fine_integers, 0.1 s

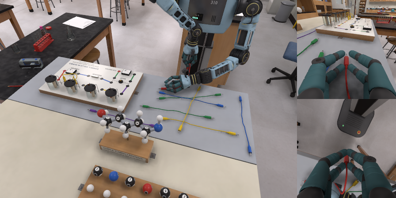R 243 -33 927, -3 -1 -100, -38 92 1, 0, tips 19 -4 131, 19 6 132, -19 8 132, -19 -8 132. L 442 -114 880, 30 -90 -31, -95 -32 0, 7, tips 19 13 130, 19 -11 129, -19 -12 129, -19 11 129. Base. Camera 1265 20 1585, -68 -21 -70, -30 95 2
24293,-3252,92701,6058,-30469,26,0,1857,-393,13128,1857,625,13227,-1857,794,13182,-1857,-838,13207,44211,-11419,88009,17068,-12214,12405,702,1857,1254,12968,1857,-1068,12945,-1857,-1188,12942,-1857,1077,12947,0,0,0

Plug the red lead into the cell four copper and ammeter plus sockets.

24322,-3229,92696,6054,-30467,30,34,1857,1001,12357,1857,-1607,11922,-1857,-1399,11992,-1857,1462,11935,44272,-11468,87558,17126,-12213,12460,665,1857,1454,13168,1857,-1468,13145,-1857,-1488,13142,-1857,1477,13147,5,-6,0
